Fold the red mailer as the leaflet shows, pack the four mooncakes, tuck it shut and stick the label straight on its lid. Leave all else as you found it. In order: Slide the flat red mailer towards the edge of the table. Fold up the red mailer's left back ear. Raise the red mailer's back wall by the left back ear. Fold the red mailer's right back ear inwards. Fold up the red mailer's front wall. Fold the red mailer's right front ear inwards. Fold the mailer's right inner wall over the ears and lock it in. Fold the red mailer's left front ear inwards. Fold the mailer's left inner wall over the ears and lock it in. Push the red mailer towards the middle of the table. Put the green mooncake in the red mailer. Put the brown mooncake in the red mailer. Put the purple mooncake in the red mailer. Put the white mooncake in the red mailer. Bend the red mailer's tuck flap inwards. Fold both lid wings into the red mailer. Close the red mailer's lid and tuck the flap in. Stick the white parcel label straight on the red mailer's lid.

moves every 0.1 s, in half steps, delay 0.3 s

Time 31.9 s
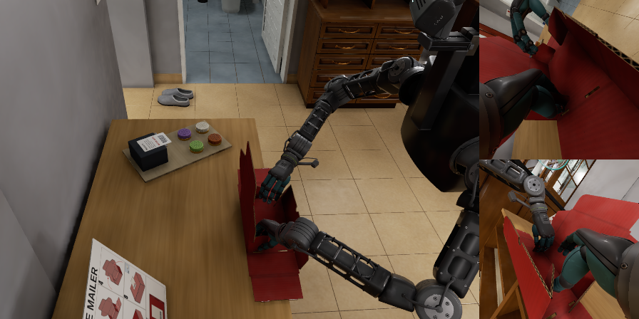C541 R537735470467581451455441433069t515505624i521589625m504589626r488590622e612695586 L528749429457590492523502403000t515459623i519447625m504449624r488451620e627706362

R469502568500534500500
R477502577500542500500
R489502575500546500500t500500499
R503502571500548500500t499500499
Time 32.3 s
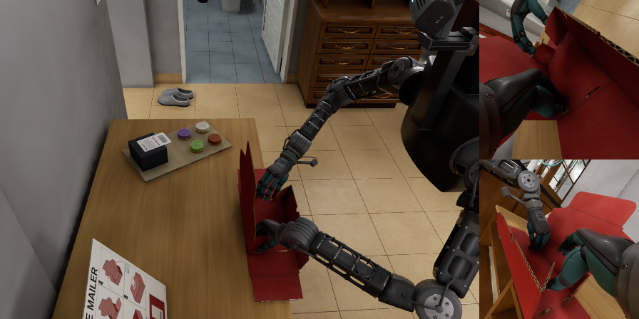C541 R532735480460581457445441441070t516504625i521589625m504589626r488590622e619700586 L528749429457590492523502403000t515459623i519447625m504449624r488451620e627706361

R513504568500548500500
R520506566498548499500e611552437
R522508563498548499500e607546426
R525508563497548500500e603540412
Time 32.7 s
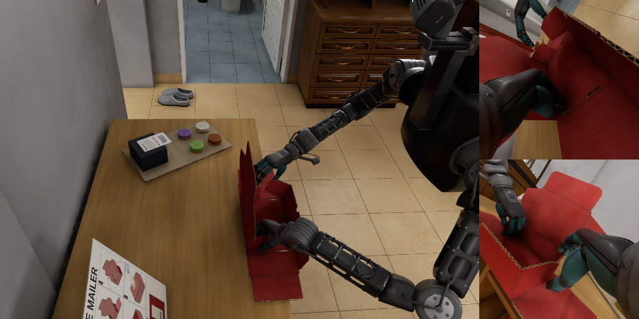C541 R532735495448581472428441463070t515504624i521589625m504589626r488590622e642713578 L528749429457590492523502403000t515459623i519447625m504449624r488451620e627706362

R525510563496548499500
R525510563497548497500
R524508562498548499500e570514402
R524510562498548499500e550506422
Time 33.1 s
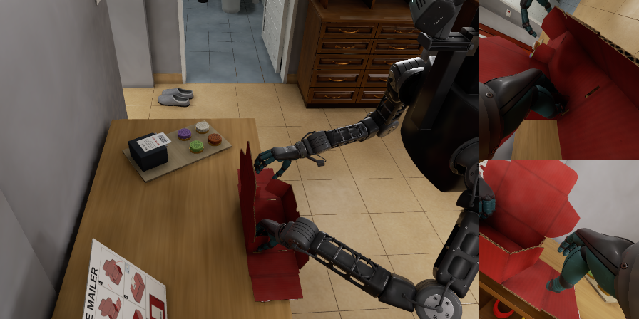C541 R536738509442581488419441492070t515504624i521589625m504589626r488590622e663721562 L528749429457590492523502403000t515459623i519447625m504449624r488451620e627707362

R521518562498546499500e533500449
R514546551498534499500e512498486
R506570539498520499500e496498517
R503554524500510500500e490500521
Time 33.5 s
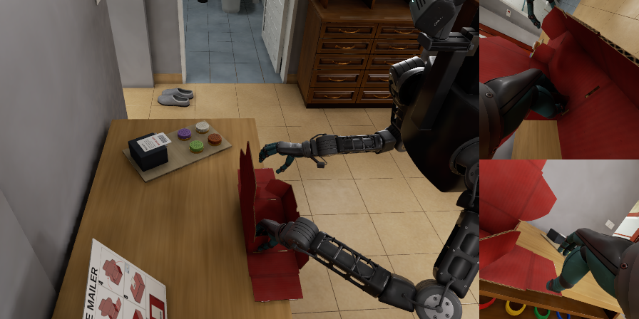C541 R540741522442581506421442520070t515504624i521589625m504589626r488590622e674722546 L528749429457590492523502403000t515459623i519447625m504449624r488451620e627707362

hold
hold
hold
hold
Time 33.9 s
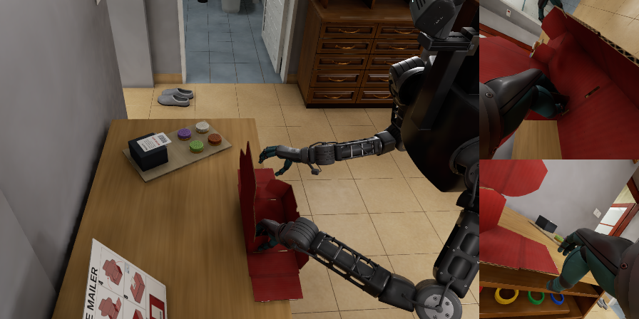C541 R540749526443581510422442525070t515504624i521589625m504589626r488590622e673722549 L528749429457590492523502403000t515459623i519447625m504449624r488451620e627707361

hold
R507504504
R510504503
hold
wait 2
